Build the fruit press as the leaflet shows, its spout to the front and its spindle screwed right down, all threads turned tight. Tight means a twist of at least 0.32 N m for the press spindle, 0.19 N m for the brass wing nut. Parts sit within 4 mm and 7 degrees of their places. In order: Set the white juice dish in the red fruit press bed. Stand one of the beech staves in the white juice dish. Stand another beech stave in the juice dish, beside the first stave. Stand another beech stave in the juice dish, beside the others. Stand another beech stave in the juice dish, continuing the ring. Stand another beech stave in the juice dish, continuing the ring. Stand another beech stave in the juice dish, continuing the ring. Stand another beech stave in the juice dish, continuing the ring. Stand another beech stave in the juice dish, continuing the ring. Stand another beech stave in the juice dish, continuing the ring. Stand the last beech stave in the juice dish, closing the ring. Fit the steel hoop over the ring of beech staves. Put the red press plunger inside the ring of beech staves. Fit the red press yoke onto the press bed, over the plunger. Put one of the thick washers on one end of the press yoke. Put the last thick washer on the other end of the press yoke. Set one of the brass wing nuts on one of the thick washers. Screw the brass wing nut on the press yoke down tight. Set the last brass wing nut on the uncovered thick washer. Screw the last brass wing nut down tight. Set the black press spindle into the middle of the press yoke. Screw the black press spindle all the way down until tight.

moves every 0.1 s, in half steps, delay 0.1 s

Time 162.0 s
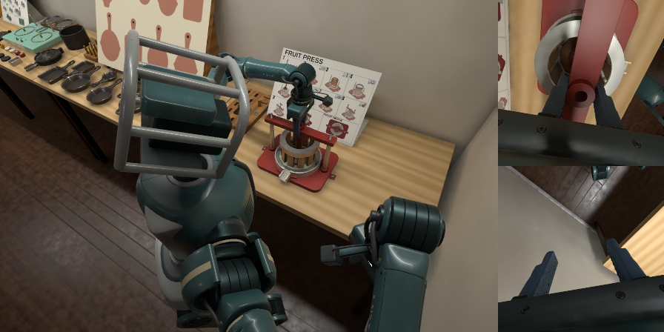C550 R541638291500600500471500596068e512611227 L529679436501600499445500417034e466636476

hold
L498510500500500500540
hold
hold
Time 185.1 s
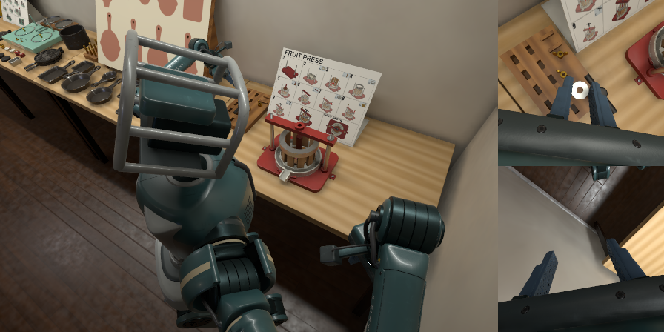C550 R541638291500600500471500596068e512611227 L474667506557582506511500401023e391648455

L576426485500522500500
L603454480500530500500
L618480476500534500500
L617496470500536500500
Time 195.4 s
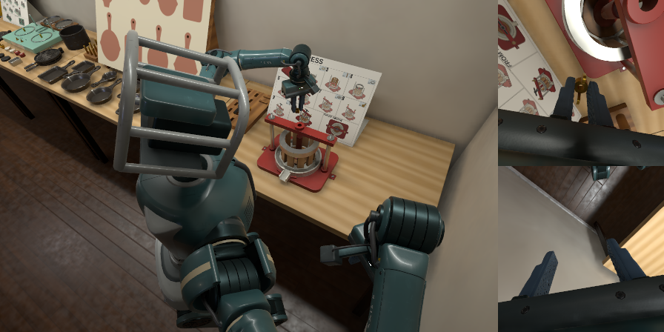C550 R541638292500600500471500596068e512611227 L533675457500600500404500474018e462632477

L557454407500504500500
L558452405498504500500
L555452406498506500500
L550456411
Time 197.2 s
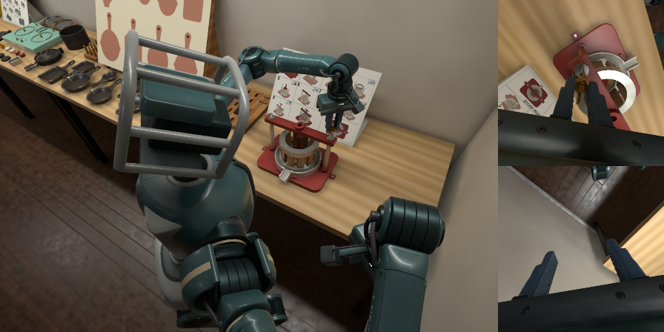C550 R541638291500600500471500596068e512611227 L553666421500600500402500479018e492625463

L501514496
L500514498
L500514500
L500514500
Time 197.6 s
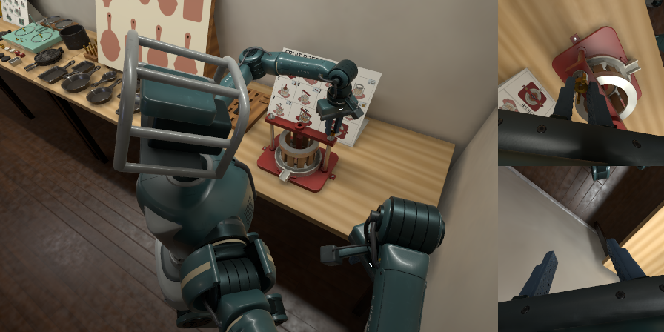C550 R541638291500600500471500596068e512611227 L553669420500600500402500479018e492626463

L500514500
L500512500
L500508500
hold
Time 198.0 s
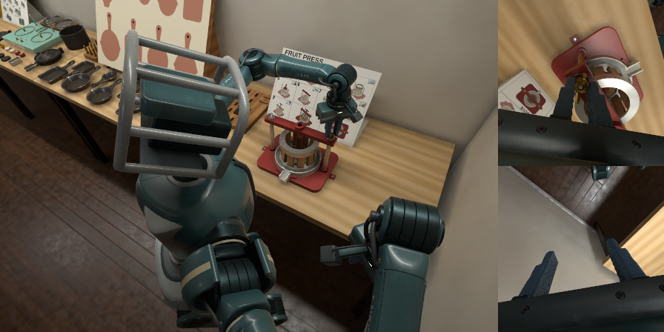C550 R541638291500600500471500596068e512611227 L553672420500600500402500479018e492627463

hold
L500504500500544500500
L500504500500588502500
L500504500502608502500
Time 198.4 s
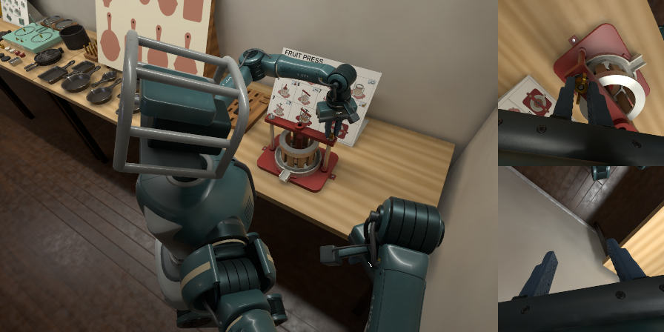C550 R541638291500600500471500596068e512611227 L553672420500600500400500509018e492628463

L500504500502608502500
L500504500500608502500
L500504500500610502500
L500504500500610502500e500502500
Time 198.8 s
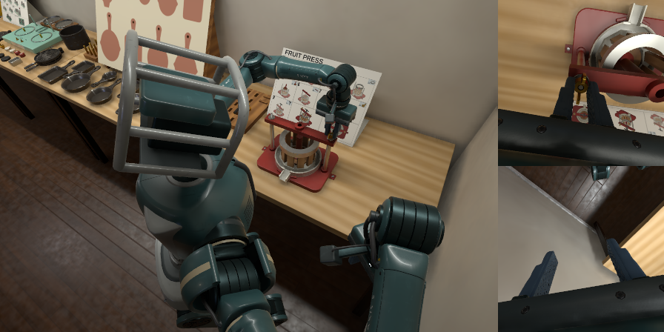C550 R541638291500600500471500596068e512611227 L553672420501600500436501577018e492630463

L502504500502602502534
L502504498502566502500
hold
L500502500
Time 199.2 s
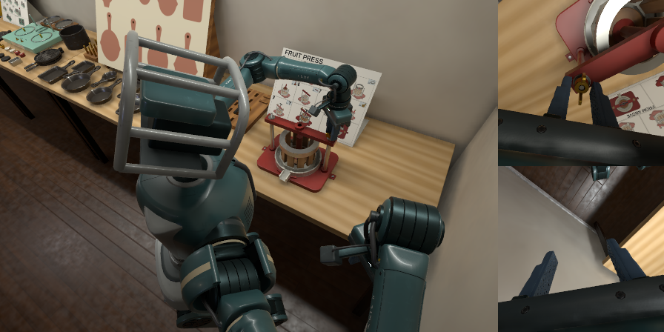C550 R541638291500600500471500596068e512611227 L553672420500600500479500598036e493630463

hold
hold
L502500498
L520502491500494500500
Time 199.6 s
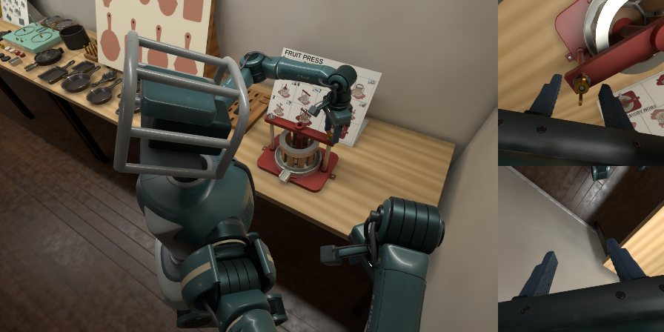C550 R541638291500600500471500596068e512611227 L553672420500600500479500598052e493630463

L540506483500486500500
L543506475500482500500
L532502467500480500500
L517500464500480498500
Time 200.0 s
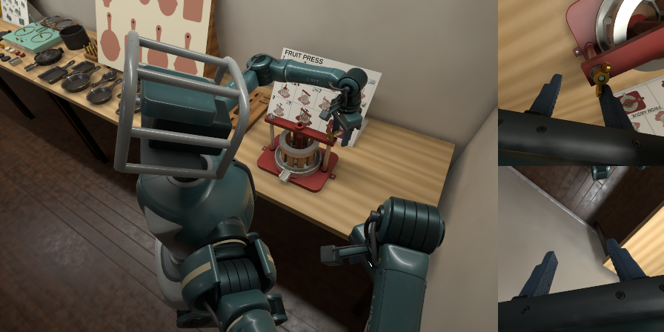C550 R541638292500600500471500596068e512611227 L561673415499600500467500595052e500630457

L503500462500482498500
L487500469500482498500
L473500479500480500500
L466500488498480500500
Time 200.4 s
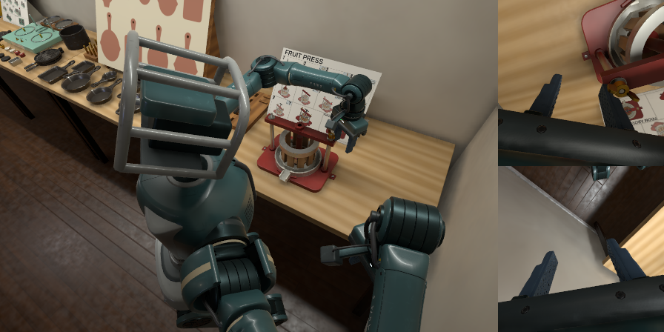C550 R541638291500600500471500596068e512611227 L559673409500600501455499589052e501630455

L465500494498482500500
L467500512500482500500
L474500530500480500500
L491500541500480500500
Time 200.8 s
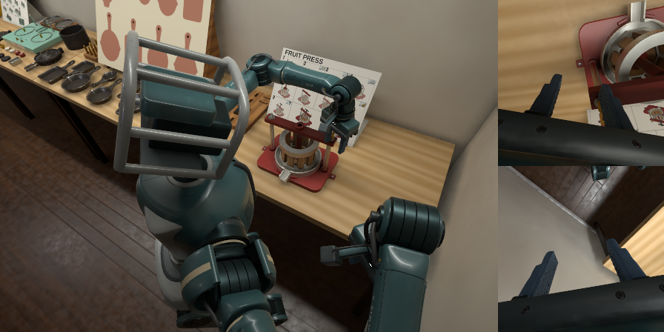C550 R541638291500600500471500596068e512611227 L552673411501600500443500582052e496630460

L508500544500480502500
L521502540500482502500
L529502532500482500500
L539500523500482498500
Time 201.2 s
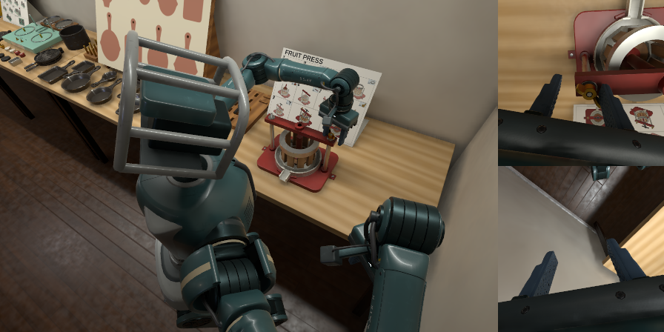C550 R541638291500600500471500596068e512611227 L556674419500600500432500573052e495630461

L543500512502482500500
L541500495502480500500e527492474
L536500478500480498500e527490472
L518500469500482498500
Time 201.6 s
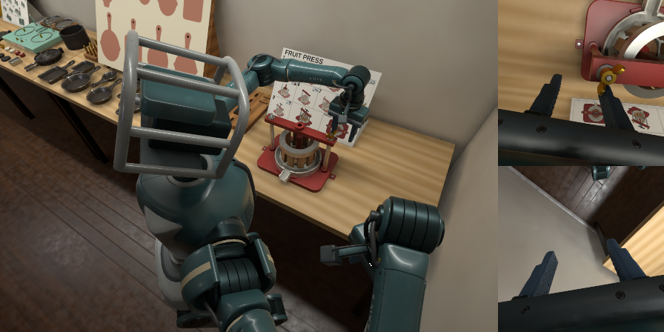C550 R541638292500600500471500596068e512611227 L564674418500600500422500563052e500629456

L500500464500482500500
L488500465500482500500
L481500470500482498500
L471500481500480498500
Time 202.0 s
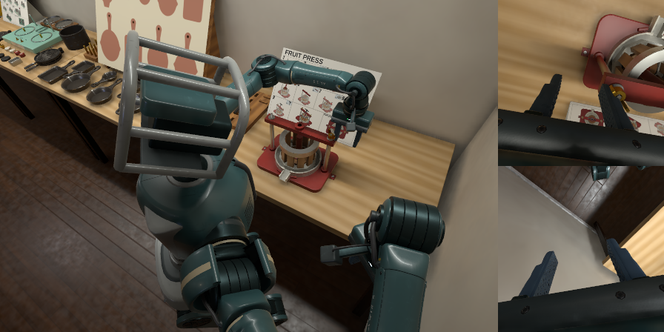C550 R541638292500600500471500596068e512611227 L562674411500600501414500552052e502629454

L464500496498480500500
L463500514498480500500
L469500527500482500500
L480500521
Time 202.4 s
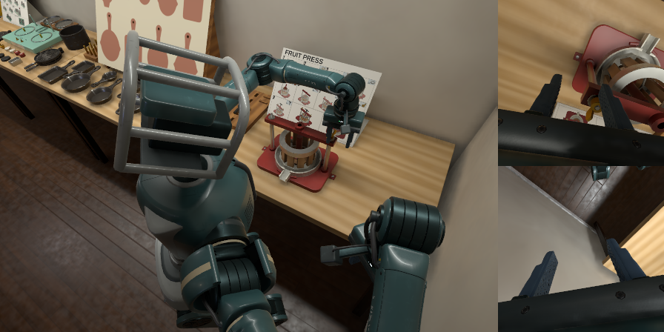C550 R541638292500600500471500596068e512611227 L555674413501600500408501539052e497629459

L492500509500496502500
hold
hold
L505502519500492500500
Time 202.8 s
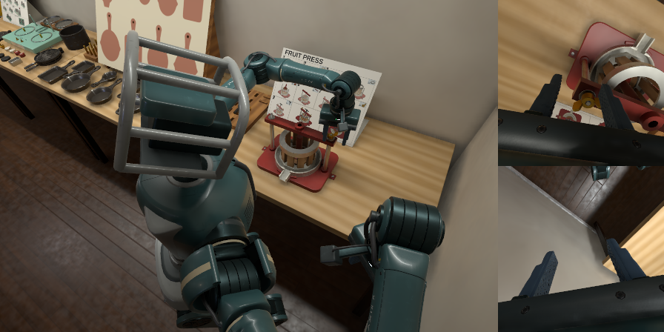C550 R541638291500600500471500596068e512611227 L554674414500600500407500537052e496629460

L510502536500484500500
L514502547500482500500
L519500544500482500500
L529500530500482500500
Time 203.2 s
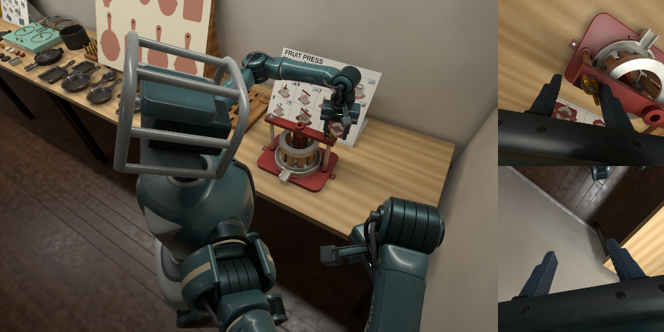C550 R541638292500600500471500596068e512611227 L558674423500600500403500524052e494630462

L538500515500480500500
L541500495502480498500
L536500482502482498500
L519500473500482498500
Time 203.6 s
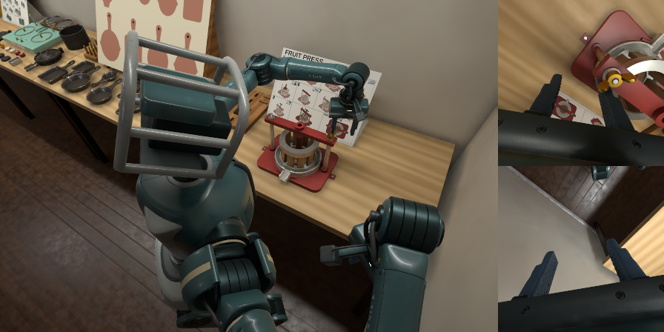C550 R541638292500600500471500596068e512611227 L565674423500600500401500512052e499629457

L504500468500482500500
L494500464500482500500
L488500465500480500500
L474500477500480498500
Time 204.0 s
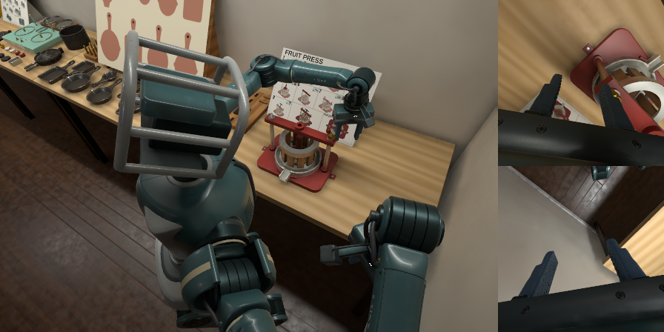C550 R541638291500600500471500596068e512611227 L564674416500600500400500498052e501629455

L463500493500482498500
L461500513498482500500
L466500529498480502500
L477500539500480502500e467494527
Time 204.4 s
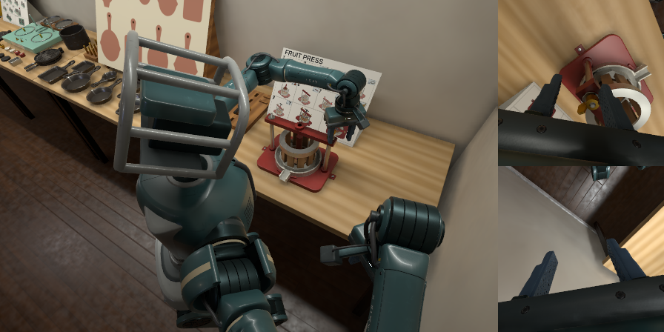C550 R541638291500600500471500596068e512611227 L557674417500600500401500484052e496629460

L487500540500482500500
L498500544500482500500
L510502545500480500500
L524502535500480500500
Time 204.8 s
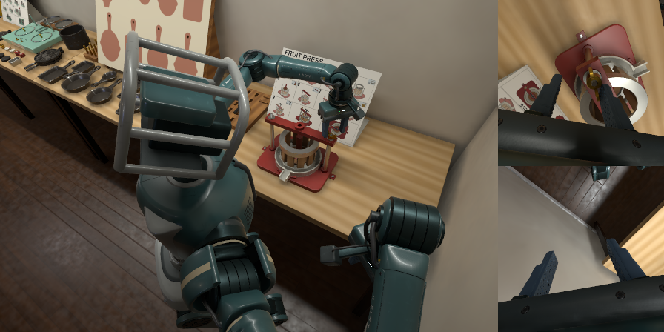C550 R541638292500600500471500596068e512611227 L556674426500600500404500471052e491629463

L535500520502482500500
L536500500502482500500
L532500481500482500500
L523500472500480500500
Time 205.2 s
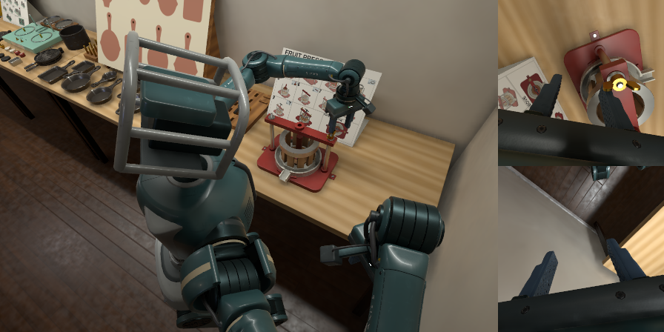C550 R541638292500600500471500596068e512611227 L563674427500600500409500458052e496629460

L516500468500480500500
L502500466500480498500
L486500467500482498500
L470500476500482500500
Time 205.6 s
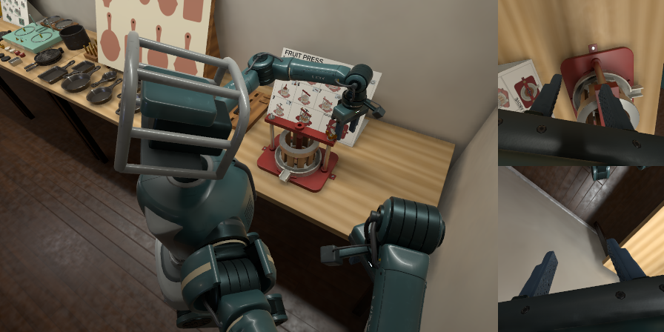C550 R541638291500600500471500596068e512611227 L564674420500600500416500445052e499628457

L462500487498482500500
L460500507498482500500
L466500520500480500500
L472500511500476500500
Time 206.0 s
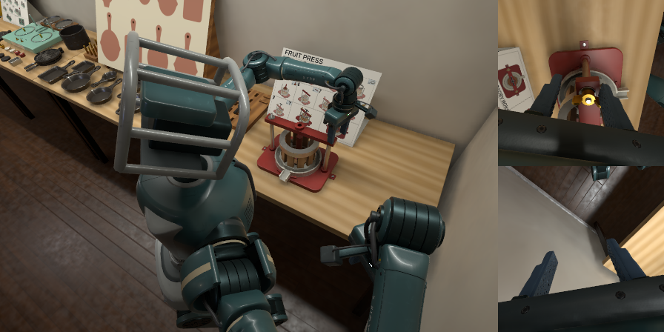C550 R541638291500600500471500596068e512611227 L556674421500600500425500434052e493629462

L477500494500470500500
L488500490500444500500
L495500495500416500500
L500500500500402500500e500488498
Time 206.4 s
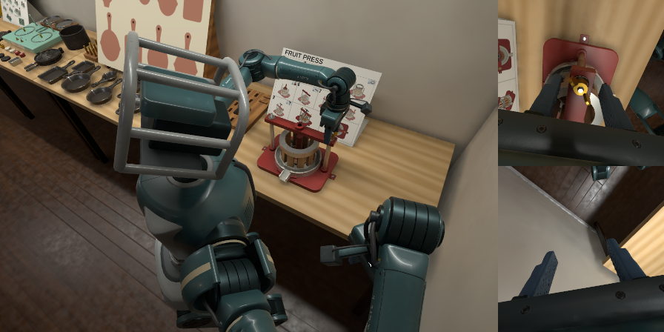C550 R541638291500600500471500596068e512611227 L553674420500600500456500410052e492628463

L500500500500406500500
L500500500500440500500
hold
L500500500500496500500
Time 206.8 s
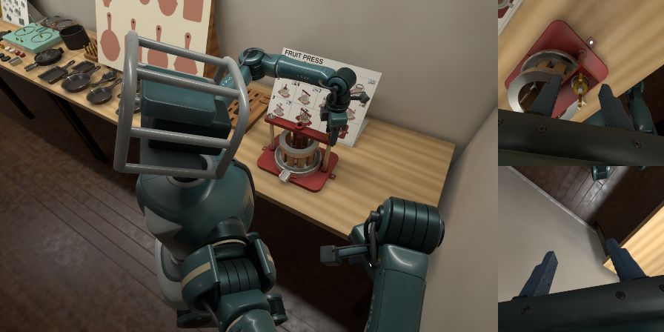C550 R541638291500600500471500596068e512611227 L553674420500600500500500400052e492627463

hold
hold
L500500500500500500460
L500500500500500500460
L500500500500500500460
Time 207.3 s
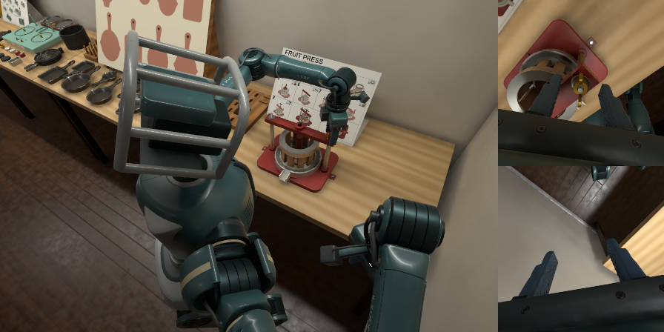C550 R541638291500600500471500596068e512611227 L553674420500600500500500400045e492627463

L500500500500502500460
hold
hold
hold
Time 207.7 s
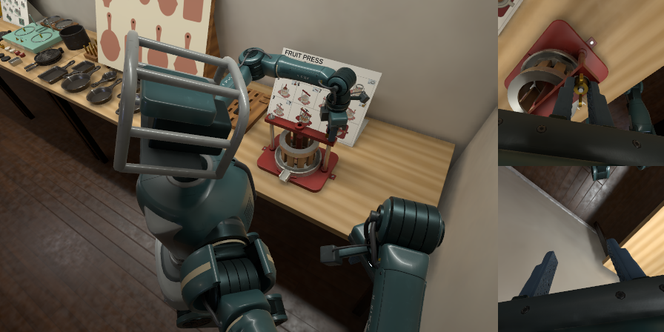C550 R541638292500600500471500596068e512611227 L553674420500600500500500400018e492627463

hold
L500500498500506500500
L500500498500538500500
L500500498500574500500
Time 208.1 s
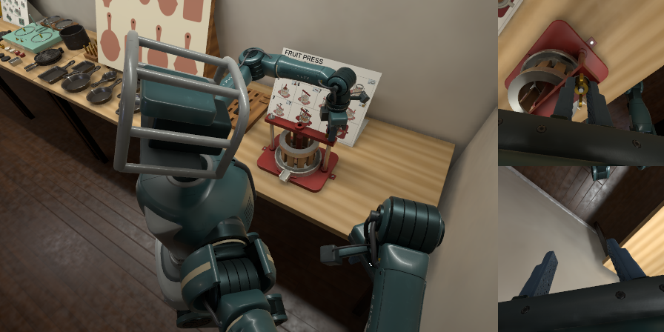C550 R541638292500600500471500596068e512611227 L553674420500600500495500400018e492627463

L500500498500594500500
L500500498500600502500
L500500498500600502500
L500500498500600502500
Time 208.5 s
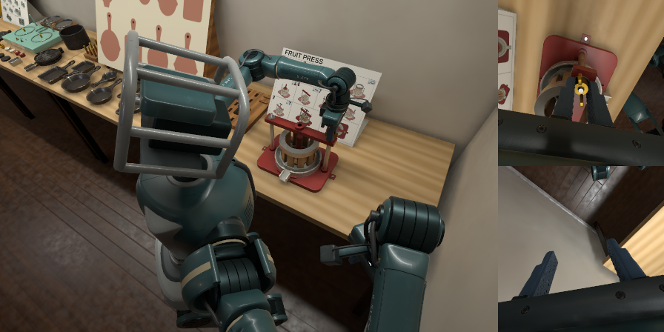C550 R541638292500600500471500596068e512611227 L553674420500600500434500425017e492629463

L500500498500598500500
L500500498500602500500e500500500
L500500498500600502500
L500500498500600502500
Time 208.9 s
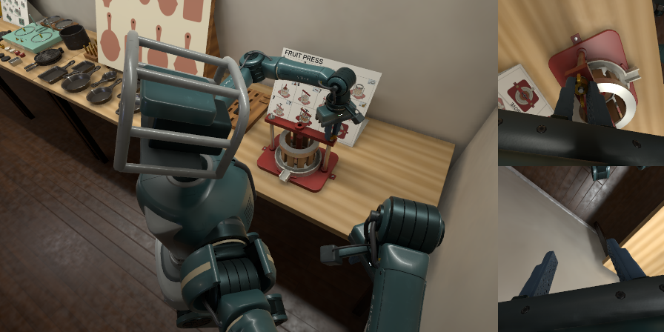C550 R541638292500600500471500596068e512611227 L553674420500600500401500486017e492629463

L500500498500600502500
L500500498500600502500
L500500498500598502500
L500500500500592500500
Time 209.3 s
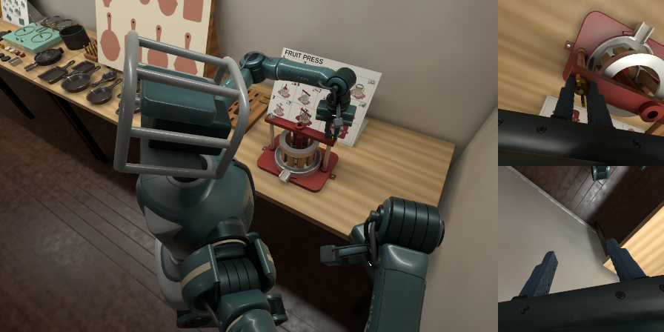C550 R541638292500600500471500596068e512611227 L553674420500600500415500553017e492631463

L500500500500562500500
L500500500500526500500
hold
hold
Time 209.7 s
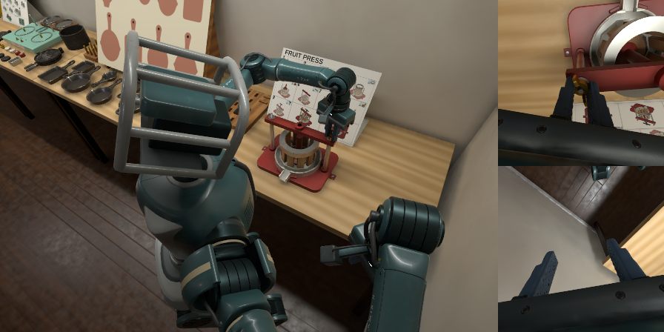C550 R541638291500600500471500596068e512611227 L553674420500600500438500579018e492631463

L500500498500504500520
hold
L500500500
hold
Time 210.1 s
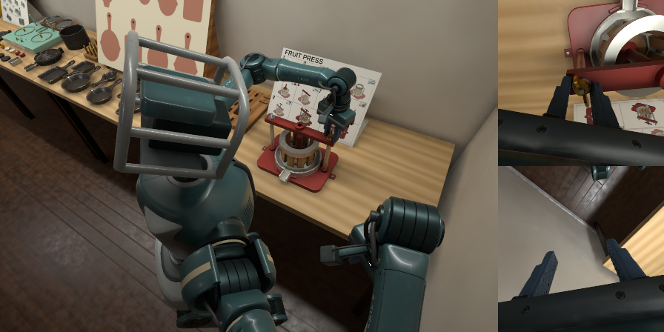C550 R541638291500600500471500596068e512611227 L553674420500600500439500580037e493631463

L500496502
L500478500
L497460506500496500500
L485458530500490500500e477480514
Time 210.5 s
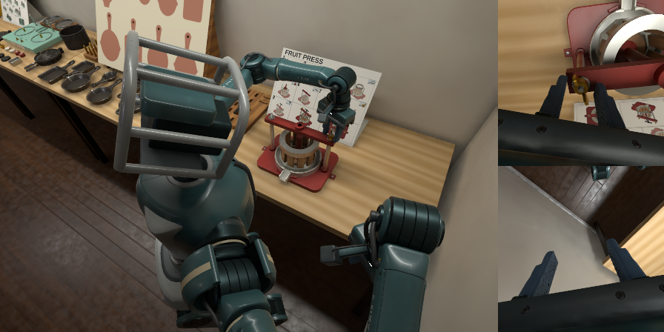C550 R541638292500600500471500596068e512611227 L553671420500600500440500580038e492629463

L469470561500484500500e454486530
L454484589500482500500e431496543
L445496604500480500500e421506545
L444500608500478500500e415512542
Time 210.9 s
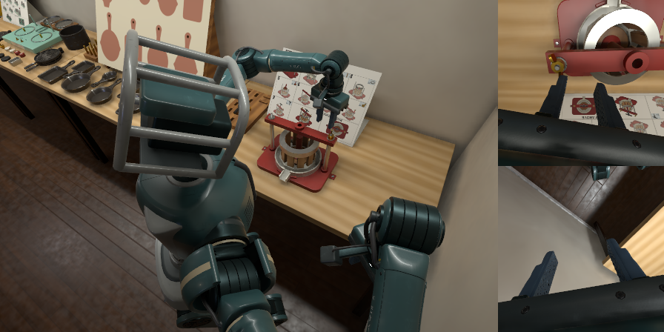C550 R541638291500600500471500596068e512611227 L546666434500600500431500572038e479628471

L445500606500478500500e417508534
L445500606500478502500
L445498606500478502500
L440500607500478500500
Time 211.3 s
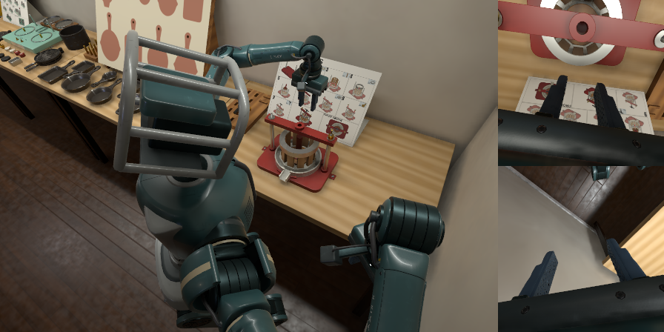C550 R541638291500600500471500596068e512611227 L534666457500600500420500560038e462631477

L436502606502478500500
L431500601502478500500
L428500599500478500496
L424504594500478500500
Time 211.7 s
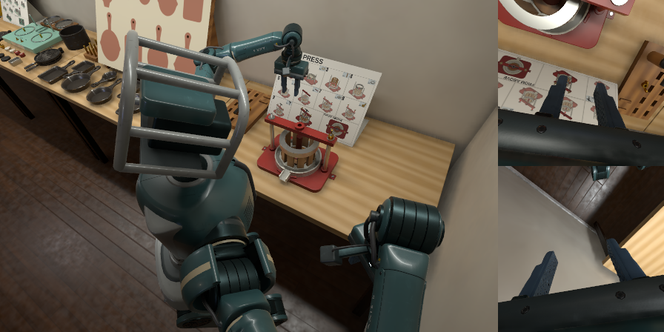C550 R541638291500600500471500596068e512611227 L520666479500600500412500547038e446633479

L423512588500478502500
L430524575502482502500
L440536560502486500500
L451546548500488500500
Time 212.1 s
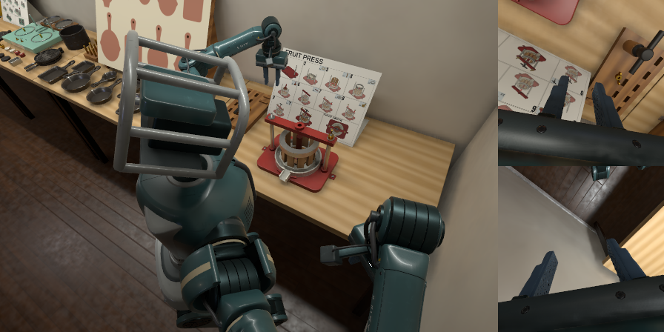C550 R541638292500600500471500596068e512611227 L505670496500600500406500534034e434636478

L454554541500488500500
L459562535500490500500
L462562532500492500500
L464564530500492500500
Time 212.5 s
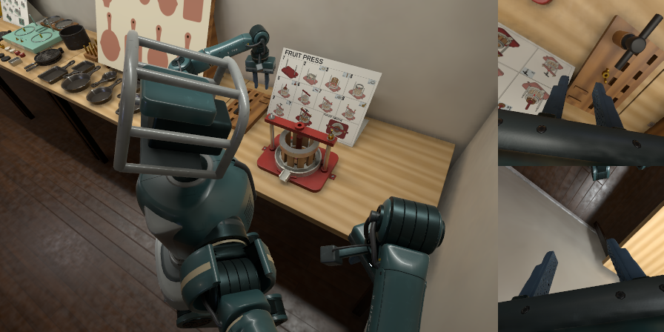C550 R541638291500600500471500596068e512611227 L496681504500600500403500526034e426638477

L462566530502492500500
L462566530502492500500
L464564530500492500500
L462564530500492500500
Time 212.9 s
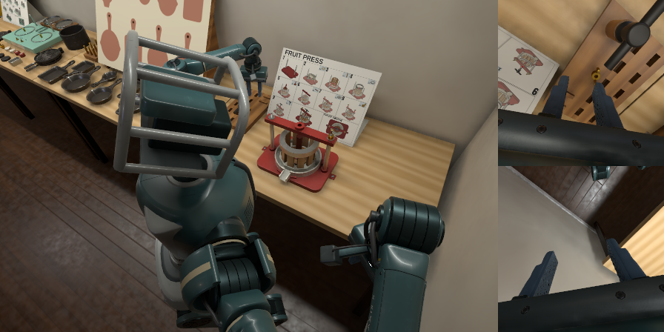C550 R541638291500600500471500596068e512611227 L488695511500600500402500520034e421638475

L464562528500492500500
L469550523500494500500
L479538517500494500500
L488520510
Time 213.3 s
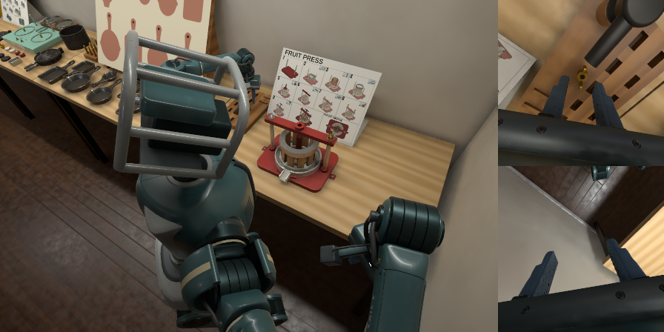C550 R541638292500600500471500596068e512611227 L481708517500600500401500514034e420638475

hold
L500500500
hold
hold
L507508497
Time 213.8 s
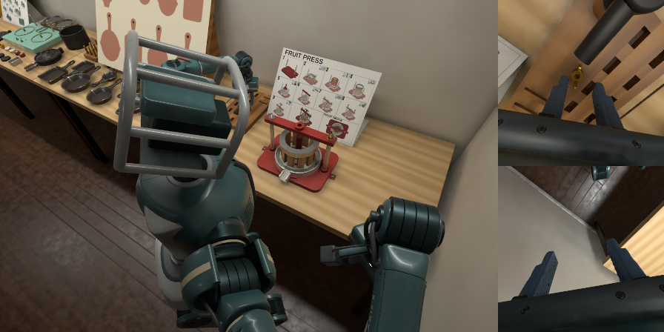C550 R541638291500600500471500596068e512611227 L480709517500600500401500514034e420638475

L511518496500498500500
L509526497
L502530498
L500530498
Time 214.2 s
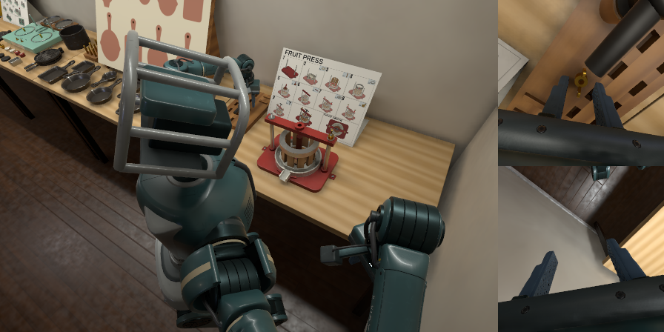C550 R541638291500600500471500596068e512611227 L482714516500600500401500513034e422639475

L500526500500500498466
L498516500
hold
L500500500
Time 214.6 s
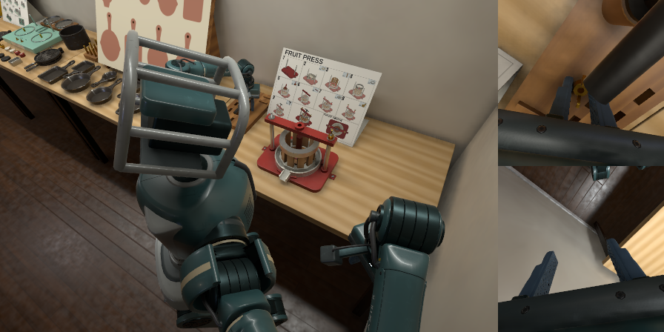C550 R541638291500600500471500596068e512611227 L481717516500600500401500513019e423639476

hold
hold
L502496500
L502478500
L505458497500498500500
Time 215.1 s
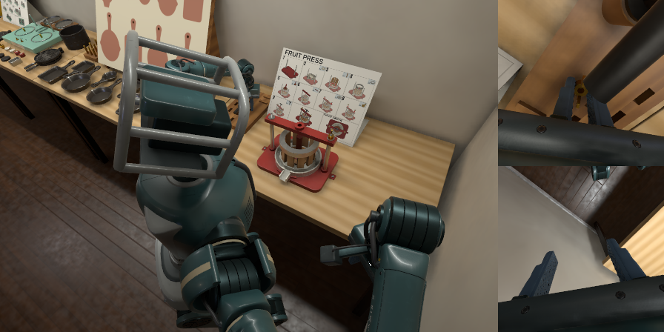C550 R541638292500600500471500596068e512611227 L482716516501600500401501513018e422639475

L524442482500494500500
L547436462500492500500
L568434447502490502500
L578434439500488502500
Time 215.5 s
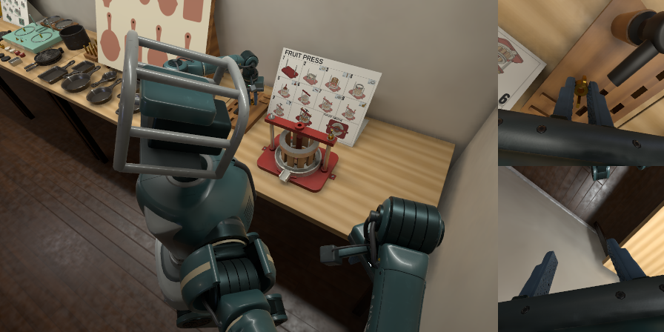C550 R541638291500600500471500596068e512611227 L490703510500600501400500507018e423638476

L581432433500488500500
L575432430500488500500
L562430424500486500500
L546430415498486500500e532490504
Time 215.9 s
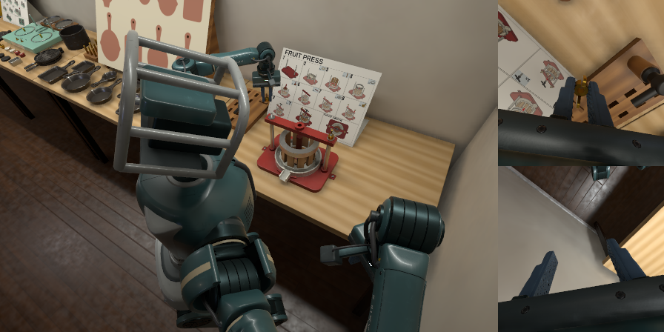C550 R541638292500600500471500596068e512611227 L506688495500600501400500498018e432638478

L525428405498486498500e516486503
L505430401500486498500
L489434401500486500500
L483434401498486500500
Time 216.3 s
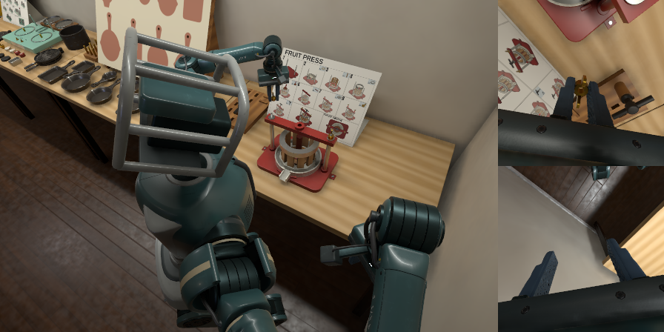C550 R541638291500600500471500596068e512611227 L508674474501600501401501488018e435636478

L480438405498488502500
L481446413498490502500
L487472439498492502500
L492496464
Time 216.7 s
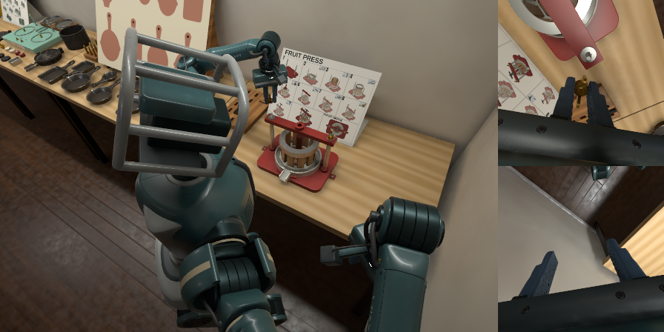C550 R541638291500600500471500596068e512611227 L504663457500600501402500480018e437634479

L497504485498498500500
hold
L500500500
hold
L500502498
L503510494
